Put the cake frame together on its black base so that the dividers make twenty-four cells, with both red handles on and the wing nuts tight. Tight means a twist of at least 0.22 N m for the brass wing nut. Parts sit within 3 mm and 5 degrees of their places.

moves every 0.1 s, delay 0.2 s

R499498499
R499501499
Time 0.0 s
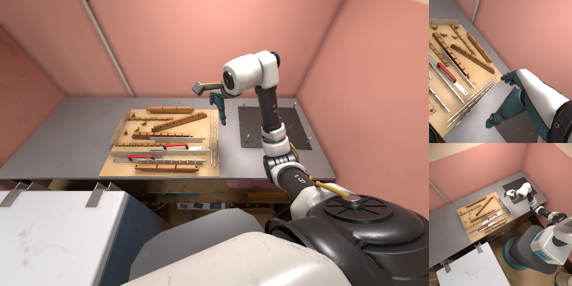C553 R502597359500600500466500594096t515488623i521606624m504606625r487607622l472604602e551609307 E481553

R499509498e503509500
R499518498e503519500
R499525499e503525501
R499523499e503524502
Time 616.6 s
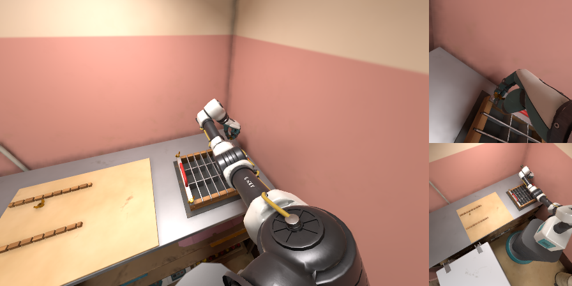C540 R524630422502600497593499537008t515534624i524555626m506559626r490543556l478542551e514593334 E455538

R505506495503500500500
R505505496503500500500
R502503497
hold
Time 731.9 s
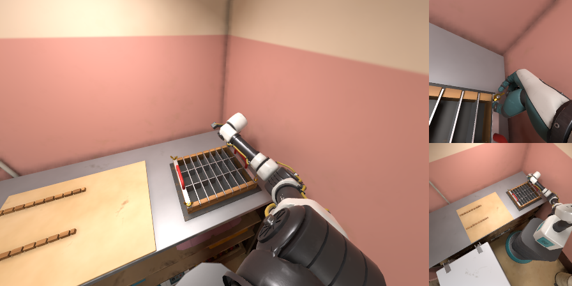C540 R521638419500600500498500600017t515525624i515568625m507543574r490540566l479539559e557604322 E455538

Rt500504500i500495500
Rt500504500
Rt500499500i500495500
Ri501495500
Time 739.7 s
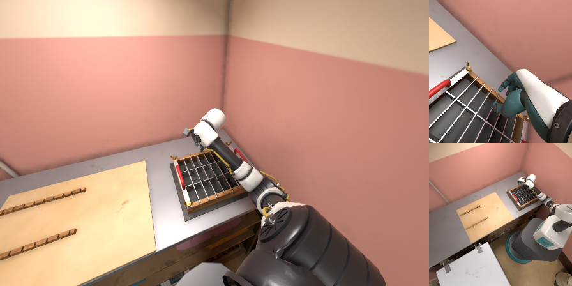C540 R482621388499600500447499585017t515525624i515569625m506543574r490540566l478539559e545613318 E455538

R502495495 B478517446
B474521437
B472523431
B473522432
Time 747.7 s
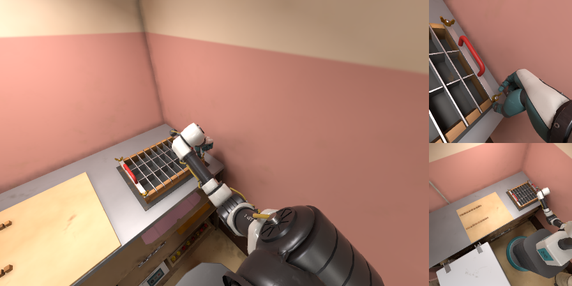C540 R485633392500600500529500596017t514525624i515569625m506543574r490541565l478540558e518623309 E455538

R500469499l500499501
R500471499r500500501
R500480499
hold
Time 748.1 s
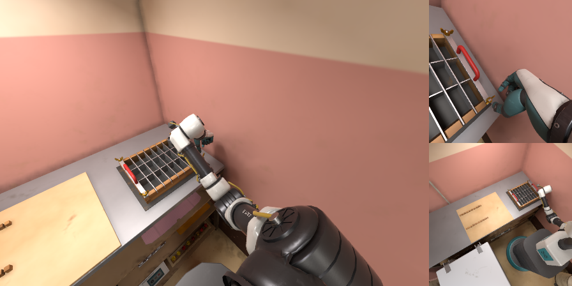C540 R485623392500600500529500596017t515525624i515569625m506543574r490540566l478539559e515619313 E455538

hold
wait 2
B500500501
B500500509
B501500523
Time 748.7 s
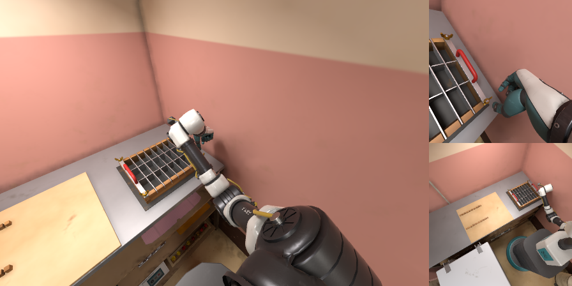C540 R485621392500600500529500596017t515525624i515569625m506543574r490540566l478539559e515618314 E455538

B501500540
B501501554
B501501563
B501501568
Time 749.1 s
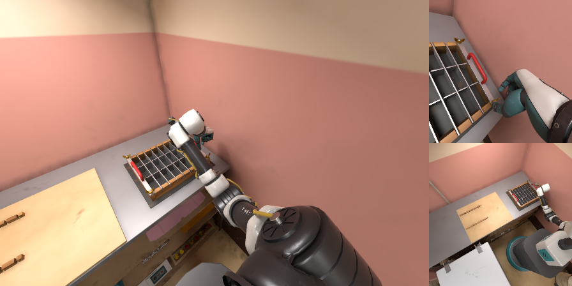C540 R485621392500600500529500596017t515525624i515569625m506543574r490540566l478539559e514618314 E455538

B501500570
B501500564
B501500554
B501501542
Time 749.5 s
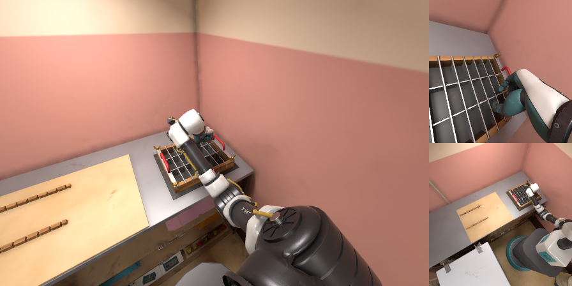C540 R485621392500600500529500596017t515525624i515569625m506543574r490540566l478539559e513618314 E455538

R500498498500500500500 B501501526
hold
hold
hold
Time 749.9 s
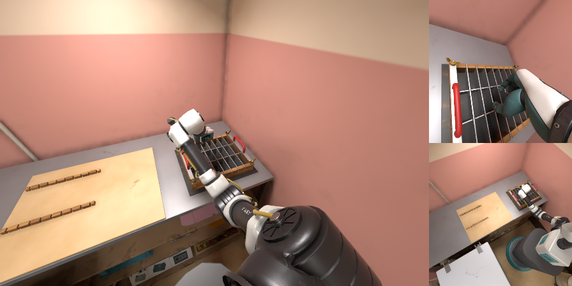C540 R485621392500600500529500596017t515525624i515569625m506543574r490540566l478539559e515618314 E455538

hold
hold
hold
R499498494500492500500
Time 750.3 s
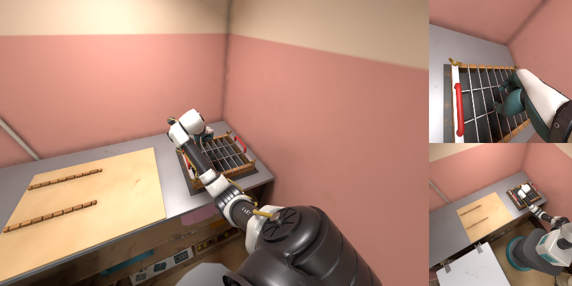C540 R485621392500600500529500596017t515525624i515569625m506543574r490540566l478539559e515618314 E455538

R499498490500484500500
R499498488500480500500
R499498488500480500500
R498498488500479500500
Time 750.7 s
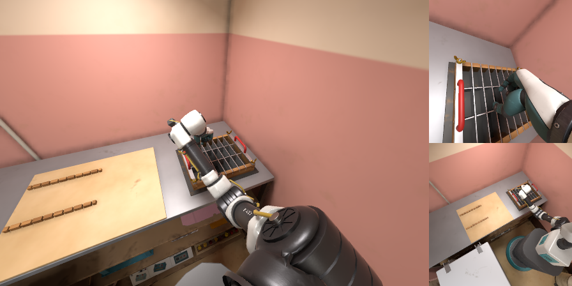C540 R485621390501600500519500598017t515525624i515569625m506543574r490540566l478539559e518619313 E455538

R498498487500479500500
R498498488500480501500
R499498488500480501500
R499498488500480501500
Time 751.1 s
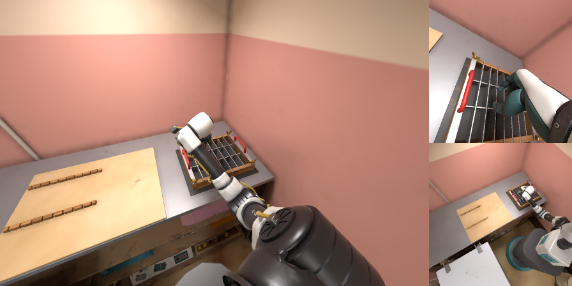C540 R484621386501600500490500599017t515525624i515569625m506543574r490540566l478539559e528621313 E455538

R498498488500480500500
R498498488500480500500
R498498488500480500500
R498498488500480501500
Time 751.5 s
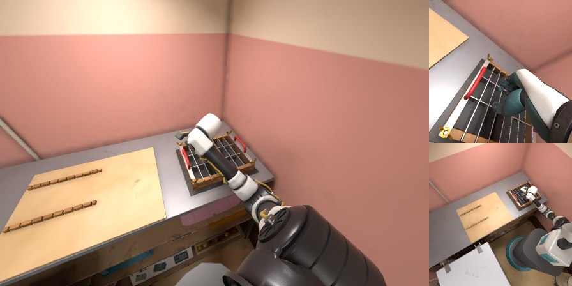C540 R483621381501600500458500591017t515525624i515569625m506543574r490540566l478539559e544617315 E455538

R498498488500479501500
R498498488500480501500
R498498489500480500500
R497498489499480500500
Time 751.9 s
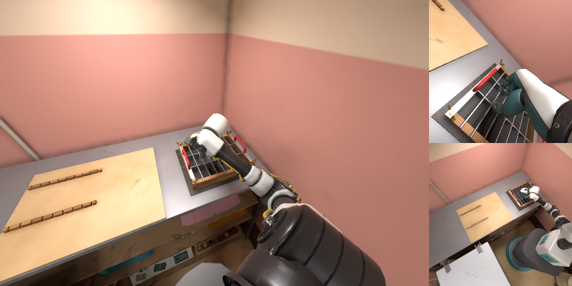C540 R483621377500600501437500577017t515525624i515569625m506543574r490540566l478539559e555611316 E455538

R497498489499480500500
R497498488500480501500
R498498488500479501500
R498498489500480500500
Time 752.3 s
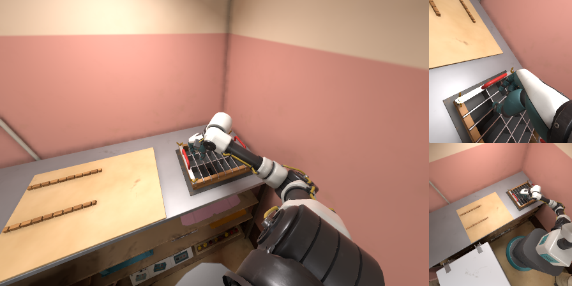C540 R482621373501600500418501557017t515525624i515569625m506543574r490540566l478539559e565602319 E455538

R497499489500480500500
R497499489500480500500
R497498489500480500500
R497498489500480500500
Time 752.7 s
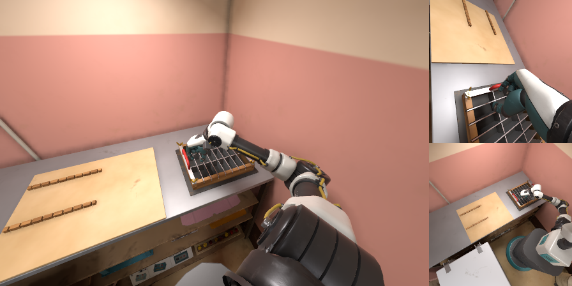C540 R481621368500600500405500530017t515525624i515569625m506543574r490540566l478539559e570594321 E455538

R497498488499479500500
R498499488499479500500
R498499488500480500500
R498499488500480500500
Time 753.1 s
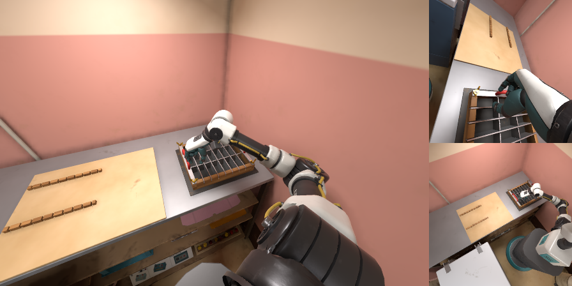C540 R481621364500600500400500502017t515525624i515569625m506543574r490540566l478539559e568594323 E455538

R497498488500480500500
R497498489500480500500
R498499489500480500500
R498502488500480500500
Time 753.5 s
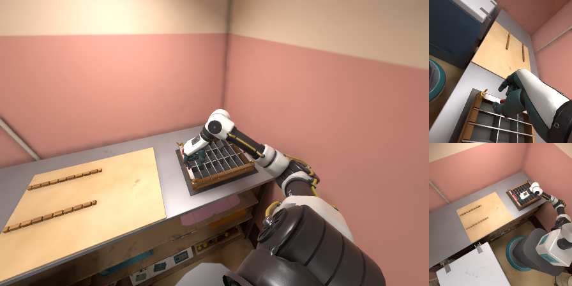C540 R480621359500600500404500473017t515525624i515569625m506543574r490540566l478539559e563597324 E455538

R498506488500481500500
R499517492500487499500
R500526495500493499500
R500521497
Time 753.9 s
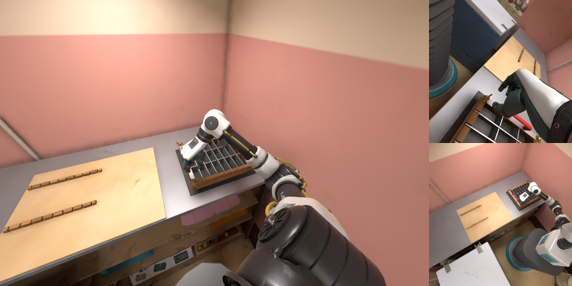C540 R479622355499600501415500447017t515525624i515569625m506543574r490540566l478539559e556602324 E455538

hold
R500499499500500500500
hold
R499498499
